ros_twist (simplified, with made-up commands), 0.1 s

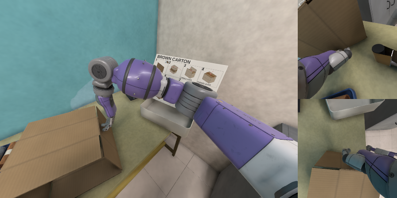R 475 151 208, 6 79 -61, -17 -60 -79, 0, tips 54 90 71, 20 107 124, 5 94 127, -16 106 122. L 327 463 5, -4 9 -99, -48 87 10, 42, tips 56 -91 68, 28 -145 95, 14 -152 104, -17 -145 97. Base. Camera 149 -16 520, 78 -15 -60, -18 -98 0

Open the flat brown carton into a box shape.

right_twist: {linear: {x: -0.015, y: 0.091, z: -0.100}, angular: {x: 0.21, y: 0.19, z: -0.27}}
right_gripper: {position: 0.000}
right_thumb: {thumb_x: 0.000, thumb_y: 0.000, thumb_z: 0.000}
right_index: {index_x: 0.000, index_y: 0.000, index_z: 0.000}
right_middle: {middle_x: 0.000, middle_y: 0.000, middle_z: 0.000}
right_ring: {ring_x: 0.012, ring_y: 0.003, ring_z: 0.002}
left_twist: {linear: {x: 0.024, y: -0.112, z: -0.072}, angular: {x: -0.44, y: -0.25, z: 0.03}}
left_gripper: {position: 0.046}
left_thumb: {thumb_x: 0.000, thumb_y: 0.000, thumb_z: 0.000}
left_index: {index_x: 0.000, index_y: 0.000, index_z: 0.000}
left_middle: {middle_x: -0.080, middle_y: -0.005, middle_z: -0.008}
left_ring: {ring_x: 0.000, ring_y: 0.000, ring_z: 0.000}
cmd_vel: {linear: {x: 0.000, y: 0.000}, angular: {z: 0.00}}
